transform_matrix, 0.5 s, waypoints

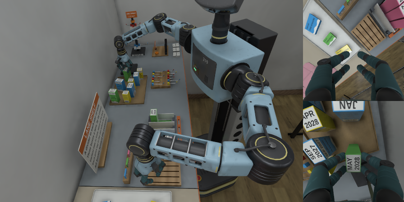R 414 -568 904, 0 0 -100, 75 -66 0, 30, tips 19 -24 130, 19 23 130, -19 23 130, -19 -23 130. L 479 307 1017, 0 0 -100, -92 -40 0, 17, tips 19 16 131, 19 -16 131, -19 -17 131, -19 16 131. Base. Camera 490 596 1656, -14 -70 -70, -95 30 -12
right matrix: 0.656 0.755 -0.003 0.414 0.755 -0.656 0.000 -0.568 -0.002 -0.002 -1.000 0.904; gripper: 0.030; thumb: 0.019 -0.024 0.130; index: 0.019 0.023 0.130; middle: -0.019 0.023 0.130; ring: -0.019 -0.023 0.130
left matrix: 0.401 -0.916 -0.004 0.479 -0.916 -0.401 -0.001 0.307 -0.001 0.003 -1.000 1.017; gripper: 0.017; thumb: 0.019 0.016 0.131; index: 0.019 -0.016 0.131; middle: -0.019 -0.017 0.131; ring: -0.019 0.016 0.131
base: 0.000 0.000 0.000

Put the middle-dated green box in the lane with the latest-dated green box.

right matrix: 0.744 0.668 0.008 0.410 0.668 -0.744 -0.003 -0.546 0.004 0.007 -1.000 0.963; gripper: 0.016; thumb: 0.019 -0.018 0.129; index: 0.019 0.012 0.127; middle: -0.019 0.012 0.127; ring: -0.019 -0.012 0.127
left matrix: 0.401 -0.916 -0.003 0.479 -0.916 -0.401 -0.001 0.306 -0.001 0.003 -1.000 1.017; index: 0.019 -0.017 0.131; middle: -0.019 -0.016 0.131
